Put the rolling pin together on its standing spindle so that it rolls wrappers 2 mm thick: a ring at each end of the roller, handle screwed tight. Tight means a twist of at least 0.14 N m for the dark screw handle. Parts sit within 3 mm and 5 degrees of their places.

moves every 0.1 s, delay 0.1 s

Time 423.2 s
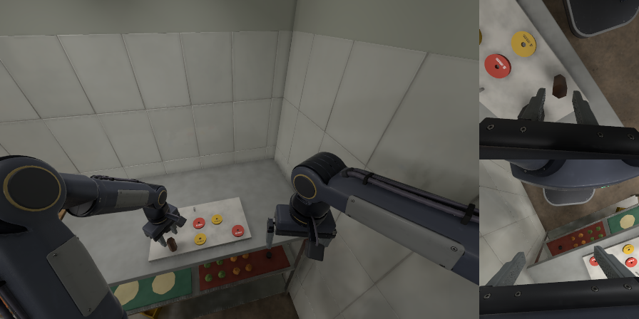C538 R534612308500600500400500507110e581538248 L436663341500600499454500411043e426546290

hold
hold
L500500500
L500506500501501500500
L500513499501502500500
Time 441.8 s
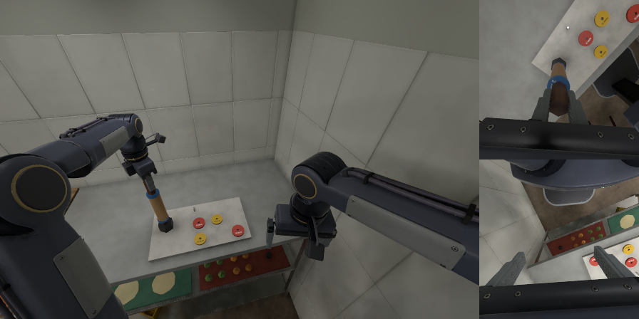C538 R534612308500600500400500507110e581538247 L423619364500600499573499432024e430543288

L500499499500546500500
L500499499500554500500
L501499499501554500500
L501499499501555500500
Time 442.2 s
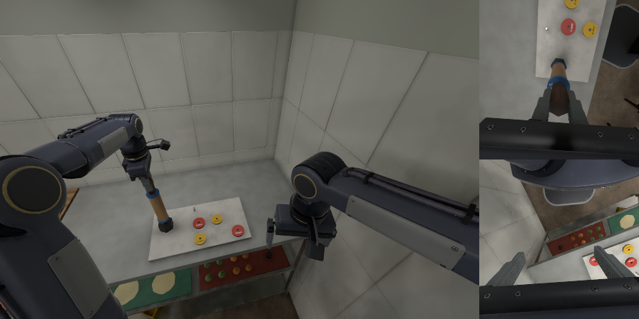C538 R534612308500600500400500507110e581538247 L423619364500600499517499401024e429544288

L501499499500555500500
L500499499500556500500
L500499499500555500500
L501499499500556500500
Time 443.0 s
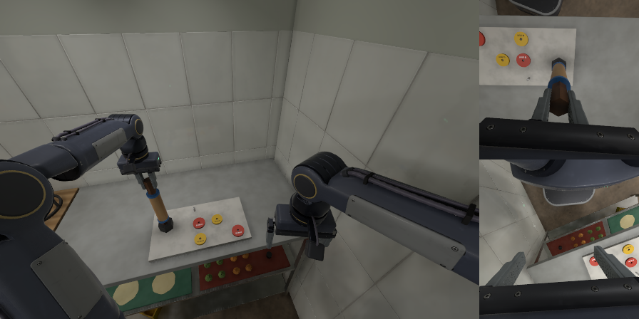C538 R534612308500600500400500507110e581538247 L423619364499600500400499494024e424545287

L501499499500555500500
L501499499500556500500
L501499499500555500500
L501499499500555500500
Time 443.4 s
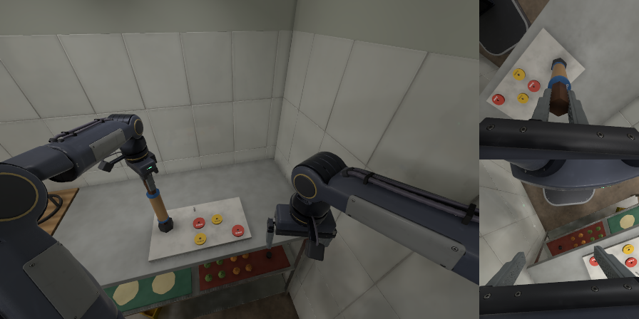C538 R534612308500600500400500507110e581538247 L423619364500600500428500569024e421546287

L501499499500556500500e490504500
L500499499500555500500
L500499499500555500500
L501499499500555500500
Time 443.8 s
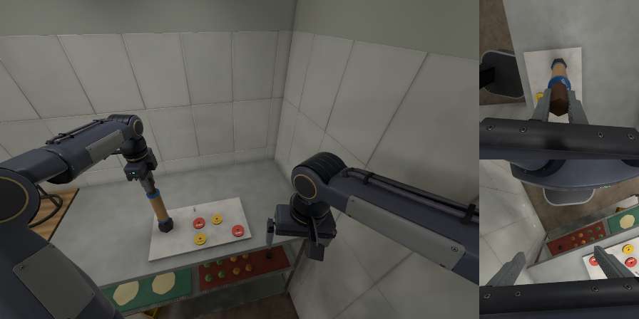C538 R534612308500600500400500507110e581538247 L423619364500600500504500600024e418548287

L501499498500555500500
L500499498500556500500
L500499499500554500500
L500499499500543500500
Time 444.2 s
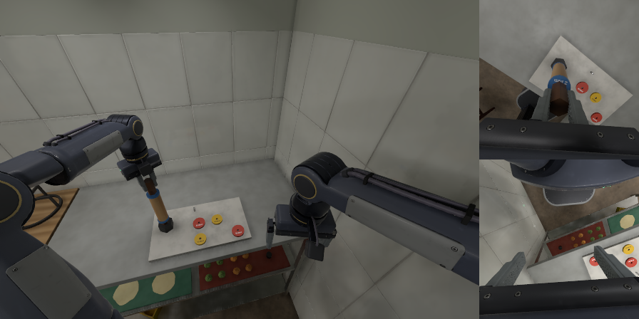C538 R534612308500600500400500507110e581538247 L423619364500600500576500565024e415549287

L501499499500530500515
L501499499500517500500
L501499499500506500500
L500499499500497500500
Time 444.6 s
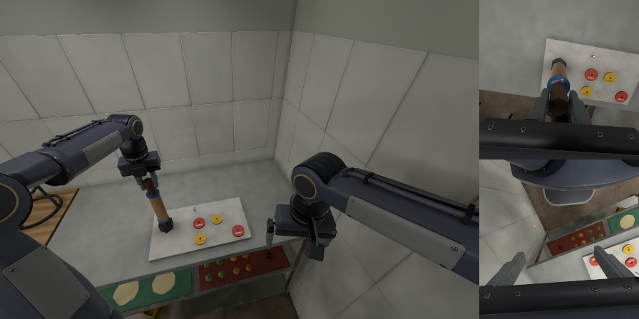C538 R534612308500600500400500507110e581538247 L423619364500600500595500531038e414550287

L500500499500488500500
L501499499500470500500
L501499498500454500500
L500499498500446500500
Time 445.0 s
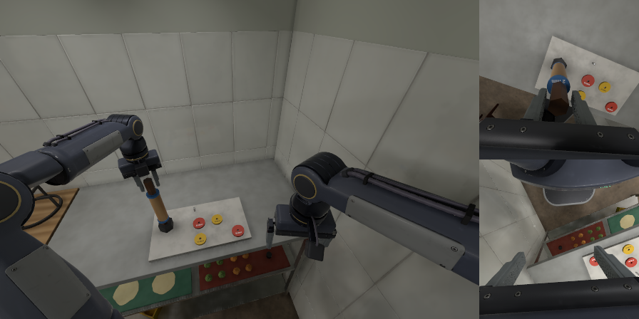C538 R534612308500600500400500507110e581538247 L423619364500600500581500559039e414550287

L500499499500444500500
L500499499500444500500
L500499499500444501500
L501499499500444500500
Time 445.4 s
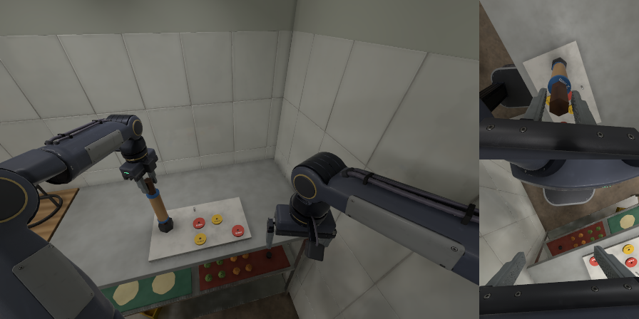C538 R534612308500600500400500507110e581538247 L423619364500600500511500599039e417548287

L501499499500444500500
L500499499500444500500
L500499499500444500500
L500499499500444500500
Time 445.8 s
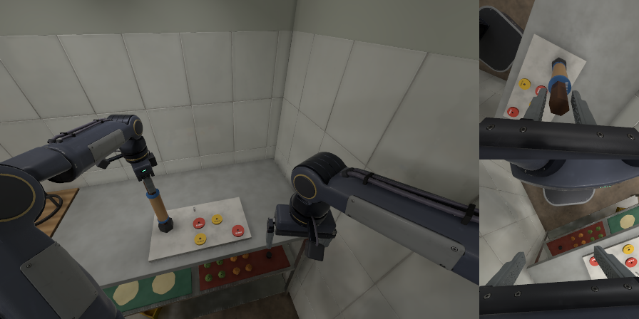C538 R534612308500600500400500507110e581538247 L423619364500600500433500574039e420547287

L501499499500445500500
L501499499500445500500
L500500499500445500500
L500500498500445500500
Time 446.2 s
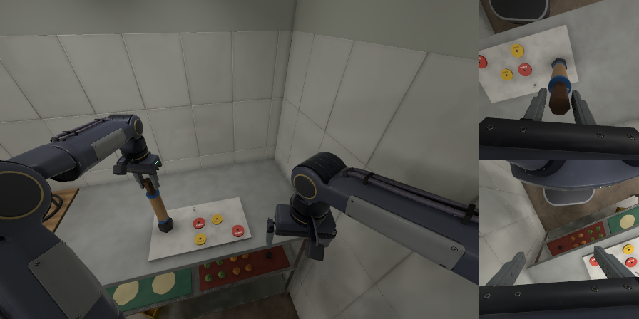C538 R534612308500600500400500507110e581538247 L423619364500600500400500500039e423546287

L501499498500445500500
L501499499500444500500e503500501
L500499499500444500500
L500499499500445500500
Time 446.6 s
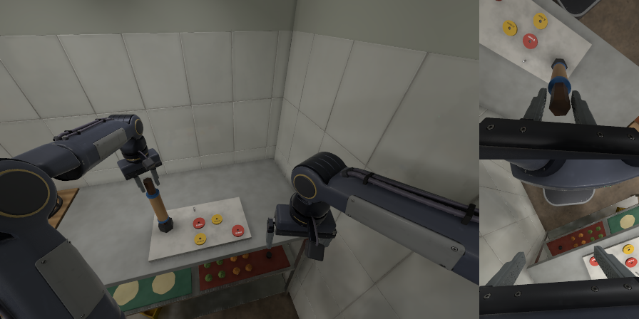C538 R534612308500600500400500507110e581538248 L423619364500600500432500426039e425545287

L501499499500445500500
L501499499500444500500
L500499499500445500500
L500499499500444500500
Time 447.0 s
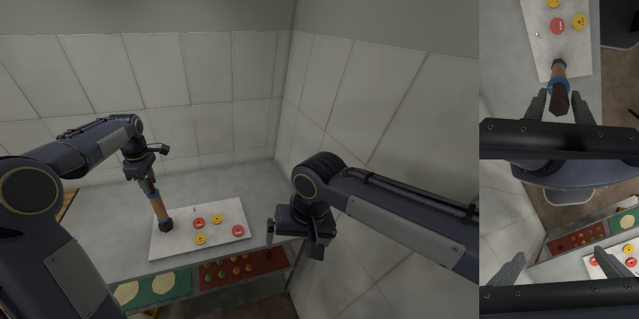C538 R534612308500600500400500507110e581538247 L423619364500600499510499400039e427544288

L500499499501447500500
L500499499501461500500
L500499499500477500461
L500500499500489500500
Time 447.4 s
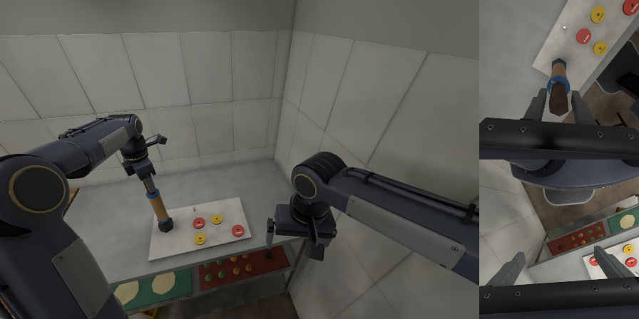C538 R534612308500600500400500507110e581538248 L423619364500600500569500428039e430543288

L501500499500496500500
hold
hold
hold
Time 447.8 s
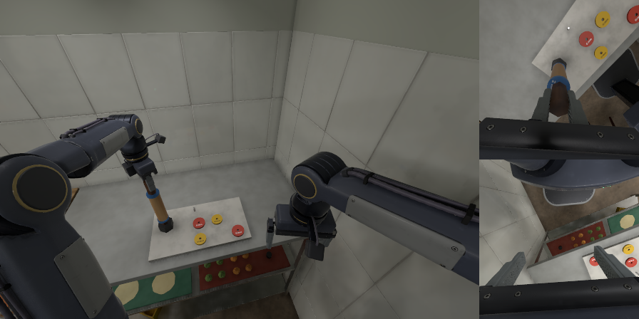C538 R534612308500600500400500507110e581538247 L423619364500600500574500432024e430543288

hold
L500499498500523500500
L500499498500547500500
L500499499500554500500
L500499499500554500500
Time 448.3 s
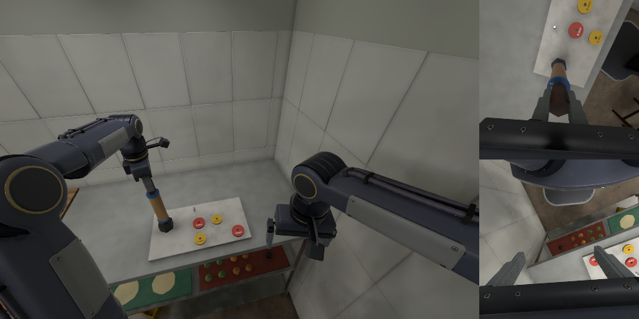C538 R534612308500600500400500507110e581538247 L423619364500600500537500407024e429544288

L500499499500555500500
L500499499500556500500
L500499499500555501500
L500499499500556500500
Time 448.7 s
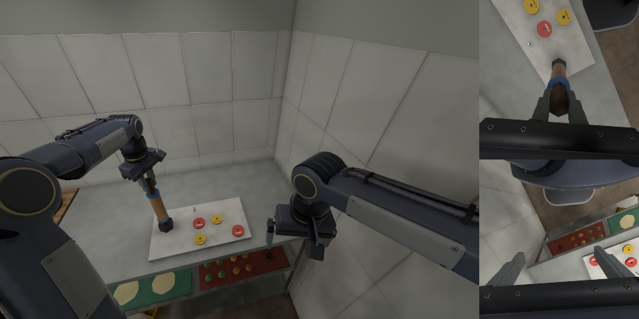C538 R534612308500600500400500507110e581538247 L423619364500600500457500410024e427544288

L500499499500556500500
L501499499501555500500
L501499499501555500500
L501499499500556500500
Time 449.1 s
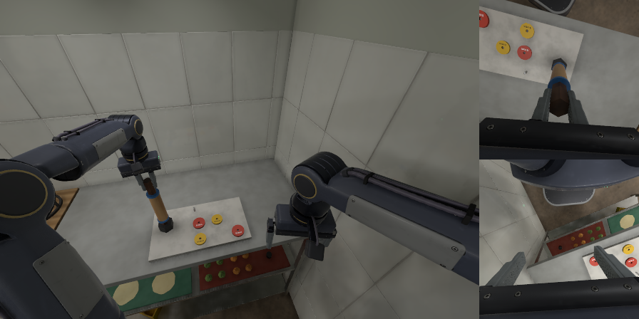C538 R534612308500600500400500507110e581538247 L423619364500600500404500473024e424545287

L501499500500555500500
L501499499501555500500
L501499499501555500500
L501499499500555500500e490504500
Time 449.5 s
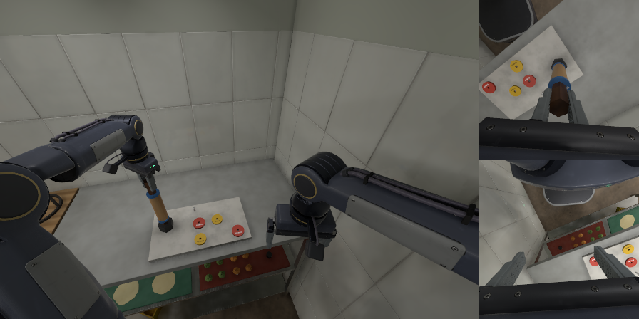C538 R534612308500600500400500507110e581538247 L423619364499600500415500553024e422546287

L501499500500555499500
L500499499500555499500
L501499499500555500500
L501499499500555500500
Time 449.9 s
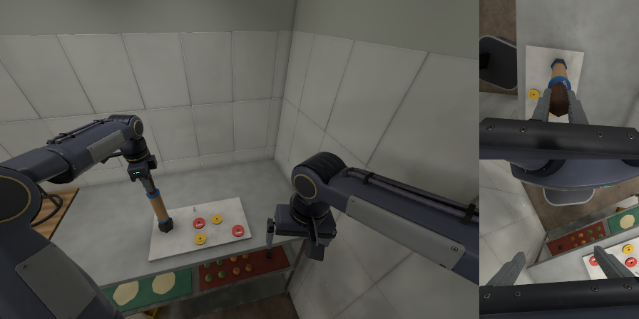C538 R534612308500600500400500507110e581538247 L423620364500600500483500598024e418548287

L501499499500555499500
L501499498500554499500
L501499498500556500500
L501499498500555500500
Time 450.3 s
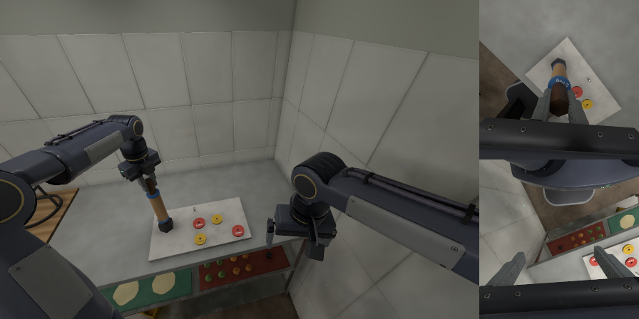C538 R534612308500600500400500507110e581538247 L423620364500600500562500579024e416549287

L500499499500542499500
L500499499500530500515
L501499499500517500500
hold
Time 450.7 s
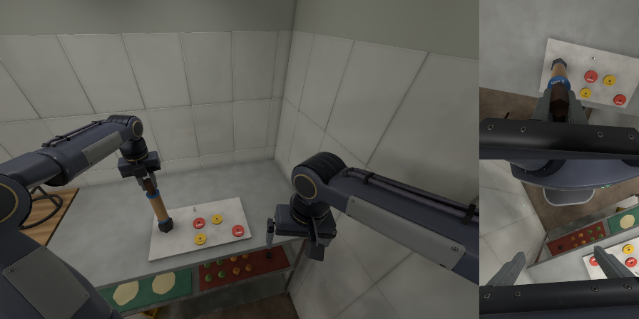C538 R534612308500600500400500507110e581538247 L423620364500600500594500533024e414550287

L501499499500497500500
L501499499500488500500
L500499499500470500500
L500499499500453500500
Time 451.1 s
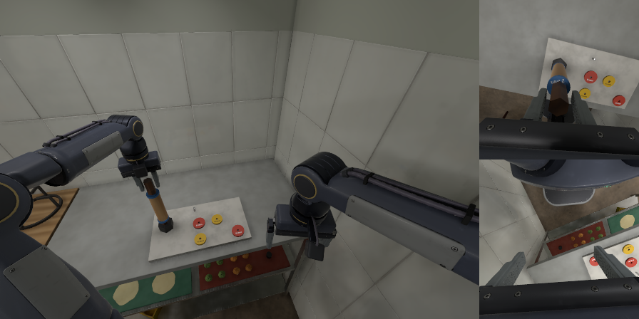C538 R534612308500600500400500507110e581538247 L423620364500600500590500543039e414550287

L501499499500446500500
L501499499500444500500
L500499498500445500500
L500499498500444500500
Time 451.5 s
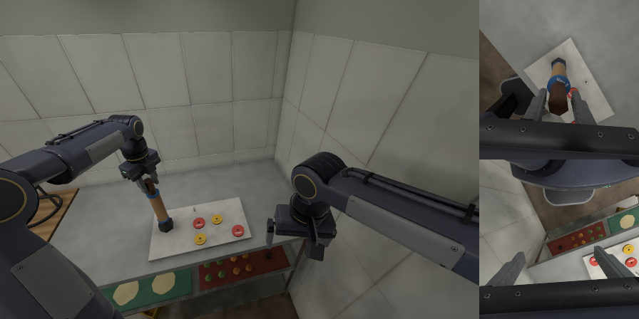C538 R534612308500600500400500507110e581538247 L423620364500600500531500595039e417549287

L500499499500445500500
L500499499500445500500
L501499499500445500500
L501499499500444500500
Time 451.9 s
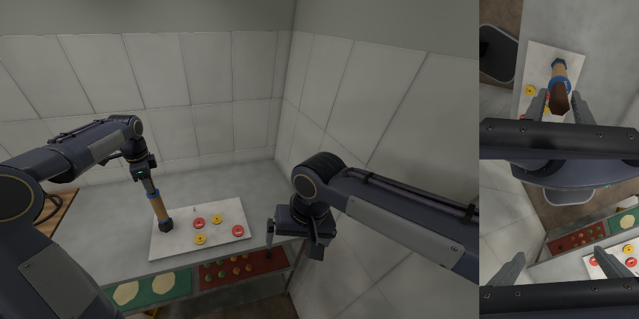C538 R534612308500600500400500507110e581538247 L423619364500600500450500587039e419547287

L500499499500445500500
L500499499501445500500
L500499499500444500500
L501499498500445500500
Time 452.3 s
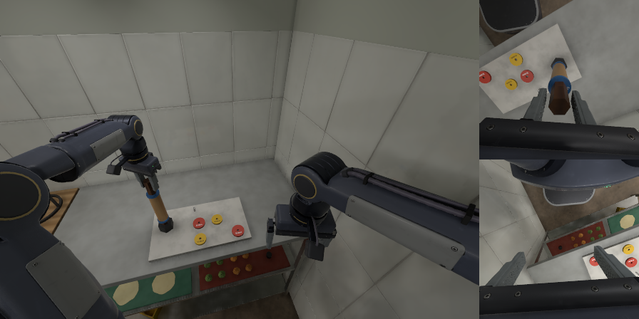C538 R534612308500600500400500507110e581538247 L423619364500600500402500521039e422546287

L501499499500445500500
L500499499500445500500
L500500499500445500500e502500501
L501500499500445500500
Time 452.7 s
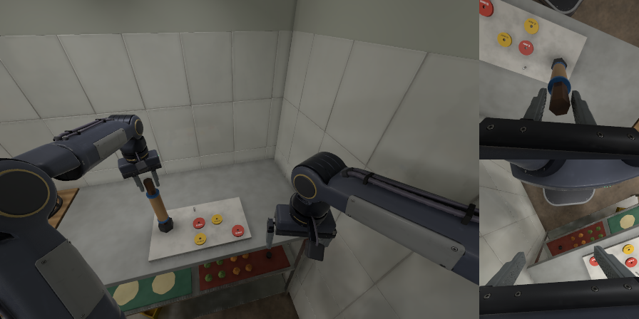C538 R534612308500600500400500507110e581538247 L423619364500600500419500441039e425545287

L500499499500446500500
L500499499500445500500
L500499499501444500500
L501499499501445500500
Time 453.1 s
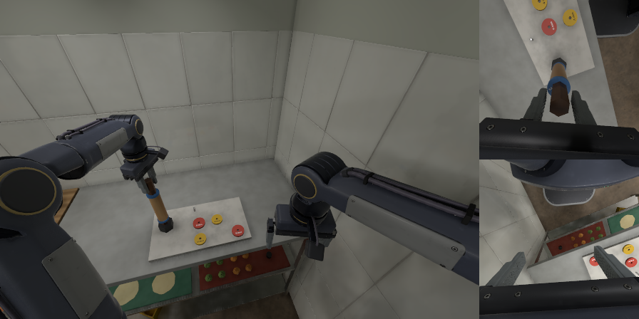C538 R534612308500600500400500507110e581538247 L423619364500600499489499401039e427545288

L501499498500444500500
L501499498500448500500
L500499499500461500500
L500499499500478500461
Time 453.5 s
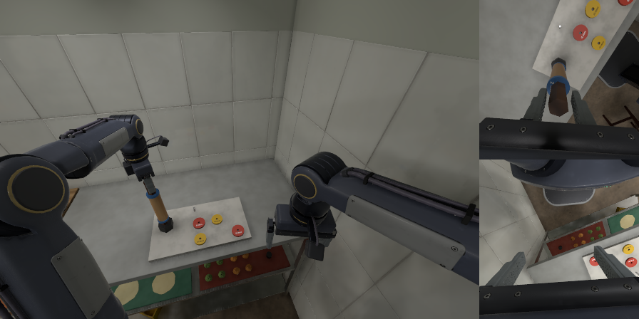C538 R534612308500600500400500507110e581538247 L423619364500600500563500422039e430544288

L500499499500489500500
hold
hold
hold
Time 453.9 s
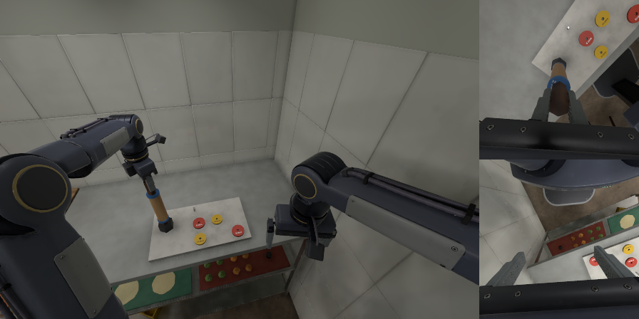C538 R534612308500600500400500507110e581538247 L423619364500600499574500432024e430544288

hold
hold
L500499499500521500500
L500500499500543500500
L500500499500551500500
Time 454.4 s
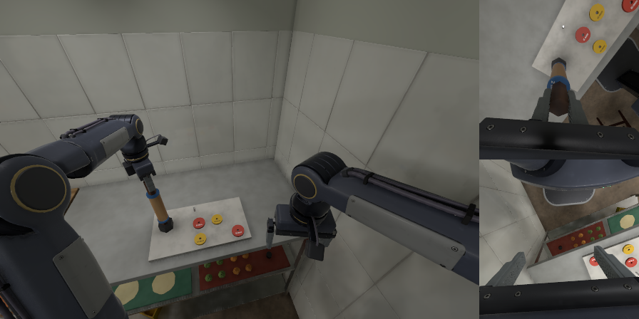C538 R534612308500600500400500507110e581538247 L423619364500600499557499418024e430544288

L500500499500552500500
L500499499500551500500
L500499499500551500500
L501499499501552500500
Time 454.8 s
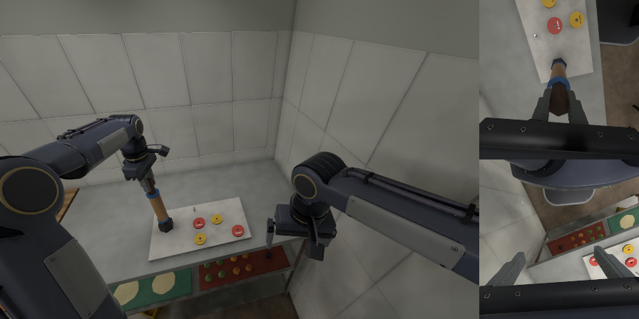C538 R534612308500600500400500507110e581538247 L423619364500600499483499401024e427544288

L501499499500552500500
L501499499500553500500
L500500499500552500500
L500500499500552500500
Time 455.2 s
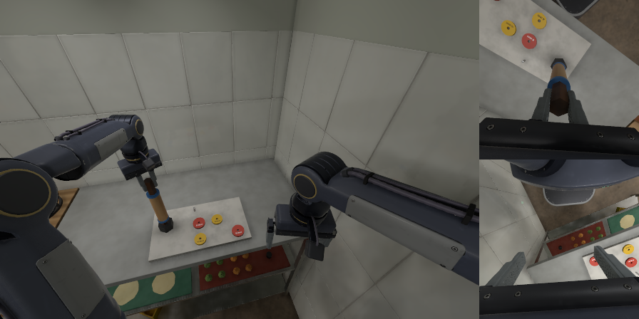C538 R534612308500600500400500507110e581538247 L423619364499600500418499442024e425545287

L501500499500551500500
L501499499500552500500
L501499499500551500500
L501499499500551500500
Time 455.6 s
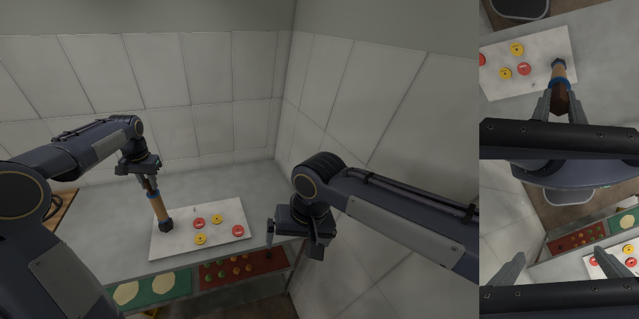C538 R534612308500600500400500507110e581538247 L423619364499600500401499517024e423546287

L500499499500551500500
L500499499500551500500
L501499499500551500500
L501500499500552500500e491504501
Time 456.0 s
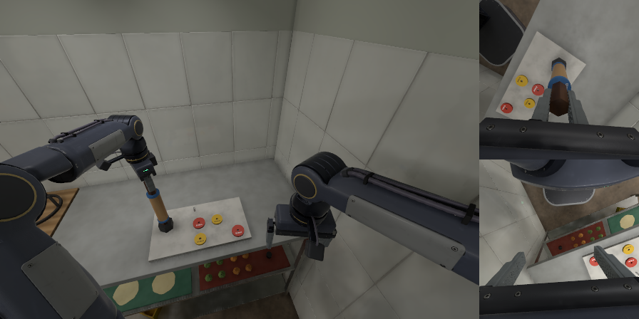C538 R534612308500600500400500507110e581538247 L423619364500600500442500581024e421547287

L501500499500549500500
L500499499500537500500
L500499499500523500500
L501499499500517500500
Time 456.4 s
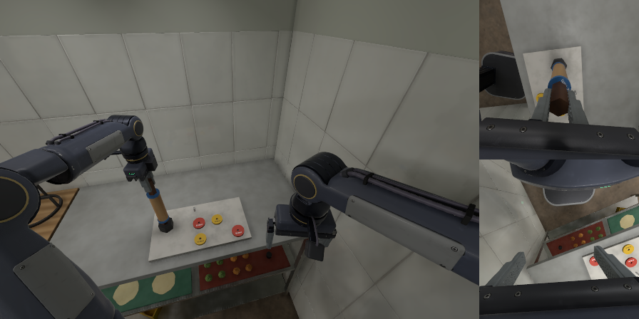C538 R534612308500600500400500507110e581538247 L423620364500600500500500600024e418548287

L501499499500516500500
L500499498500515500500
L500499498500515500500
L501499499500516500500
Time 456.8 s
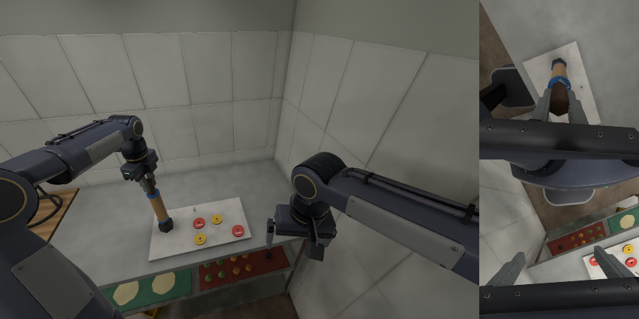C538 R534612308500600500400500507110e581538247 L423620364500600500524500597024e417548287

L501499499500517500500
L501499499500516500500
L501499499500515500500
L500499499500512500500
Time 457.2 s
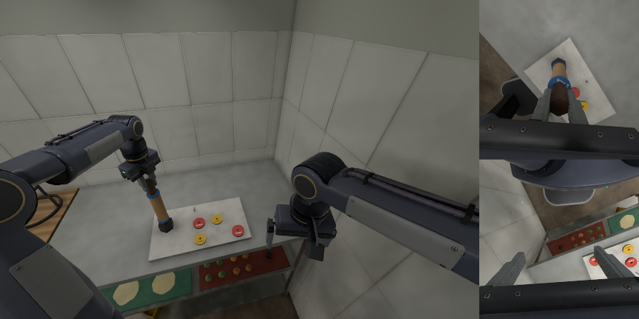C538 R534612308500600500400500507110e581538247 L423620364500600500546500589024e416549287

L500499498500508500500
L501499498500506500500
L500499499500500500500
hold
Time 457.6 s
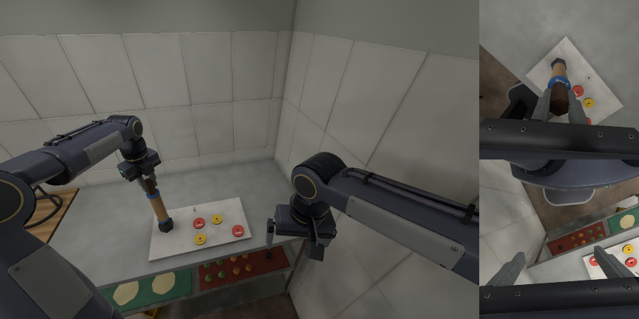C538 R534612308500600500400500507110e581538247 L423620364500600500555500583024e416549287

hold
L501499499
hold
L501499499500499500526
hold
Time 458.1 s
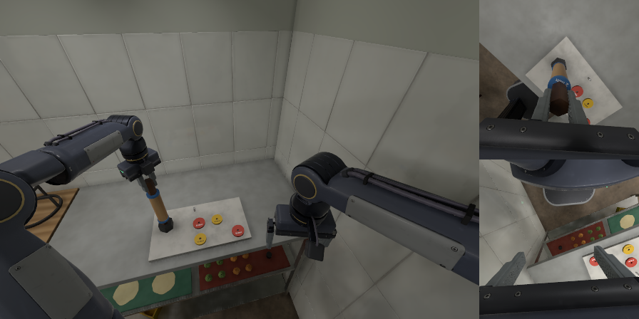C538 R534612308500600500400500507110e581538247 L423620364500600500554500584024e416549287

hold
hold
hold
hold
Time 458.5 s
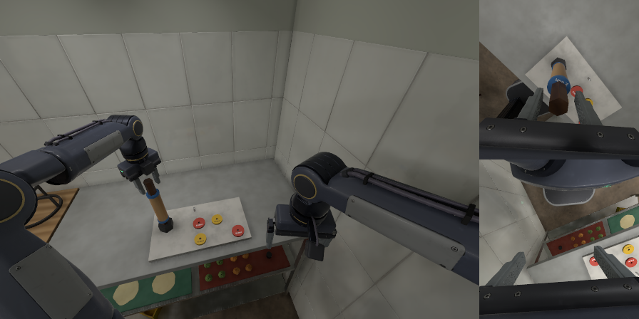C538 R534612308500600500400500507110e581538247 L423620364500600500553500585050e416549287

hold
L500490498
L501479498
L503466497
L505458493
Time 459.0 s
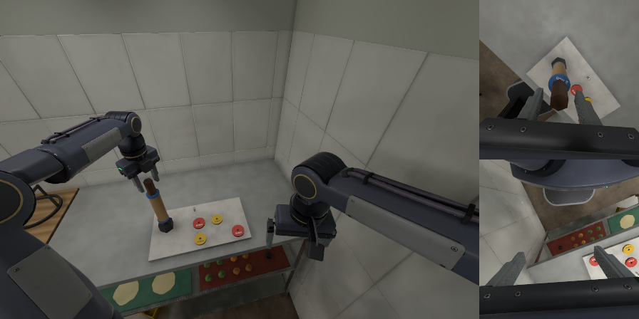C538 R534612308500600500400500507110e581538247 L423615364501600500553500585050e416548286

L510464480
L517477466
L519492456
L516504452
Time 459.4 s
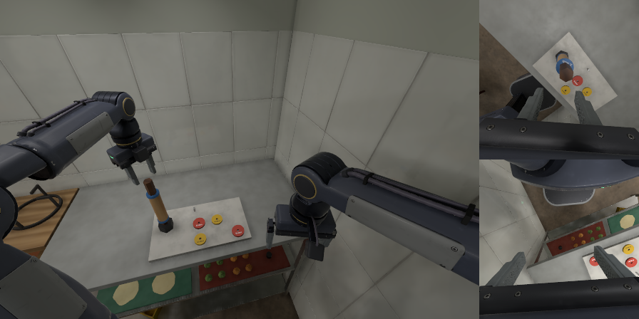C538 R534612308500600500400500507110e581538247 L427601356501600500553500585050e419544278

L510511453
L505512457
L502511466
L500507477
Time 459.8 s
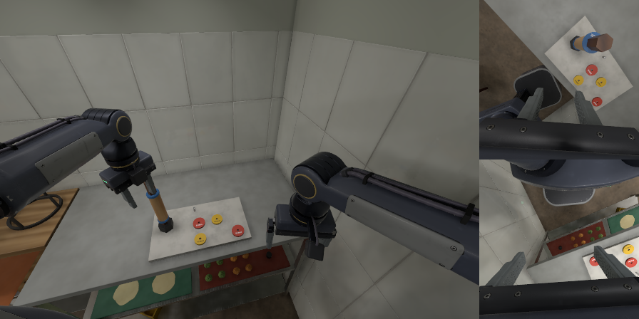C538 R534612309500600500400500507110e581538248 L432605337500600500553500585050e423539259

L500503488
hold
L500500499
hold
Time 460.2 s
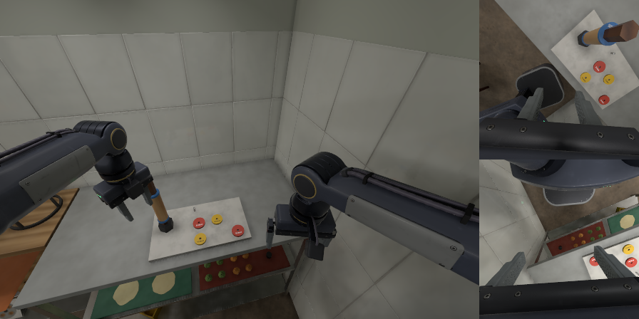C538 R534612309500600500400500507110e581538248 L432607331501600500553500585050e425538253

hold
hold
hold
hold
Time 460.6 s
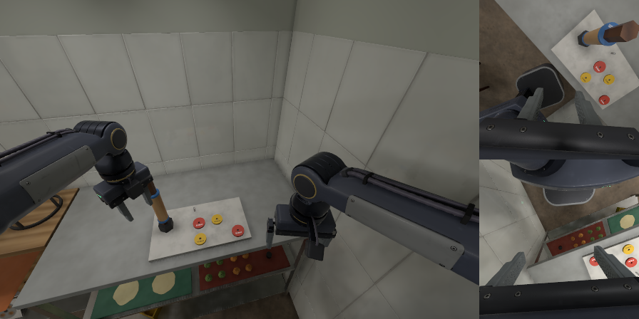C538 R534612309500600500400500507110e581538248 L432607331501600500553500585050e425538253

hold
hold
hold
hold
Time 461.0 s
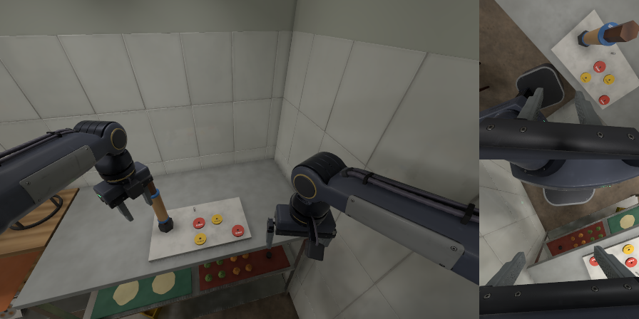C538 R534612309500600500400500507110e581538248 L432607331501600500553500585050e425538253

done
